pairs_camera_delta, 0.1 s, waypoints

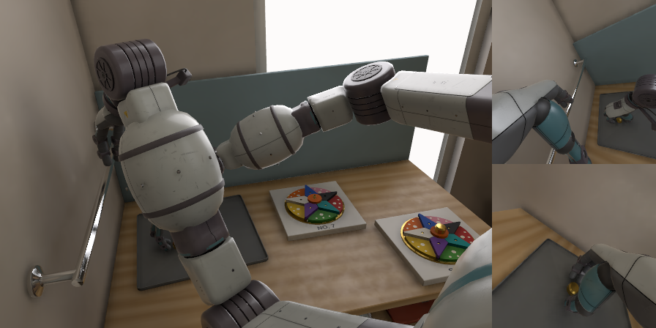R -196 220 1034, 3 87 50, -97 14 -18, 41, tips 21 27 153, 34 89 155, 9 88 154. L -236 3 743, 5 86 50, 74 30 -60, 119, tips 21 14 152, 30 -130 154, 6 -130 154. Base. Camera 723, -5 -86 -50

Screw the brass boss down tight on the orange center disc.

R: position x=+0 y=+1 z=+0 rotation rx=-0.1 ry=+0.5 rz=+0.0 grip=-9 thumb thumb_x=+0 thumb_y=+5 thumb_z=+0 index index_x=+0 index_y=-6 index_z=+0 middle middle_x=+0 middle_y=-4 middle_z=+0 | L: position x=+0 y=+0 z=+0 rotation rx=-0.1 ry=+0.1 rz=-0.1 thumb thumb_x=+0 thumb_y=+0 thumb_z=+0 index index_x=+0 index_y=+0 index_z=+0 middle middle_x=+0 middle_y=+0 middle_z=+0 | base forward=-1 left=+0 turn_left=+0.0
